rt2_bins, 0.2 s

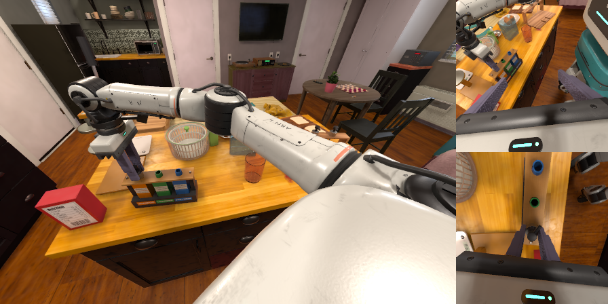R 590 -65 154, 0 0 -100, -78 63 0, 30. L 367 136 340, 2 -75 -66, -100 0 -3, 128. Base. Head -42 40. Camera 132 -57 531, 57 -52 -64, -67 -74 0

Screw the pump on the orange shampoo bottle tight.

0 128 128 128 128 128 128 121 128 128 128 128 128 128 0 128 128 128 128 128
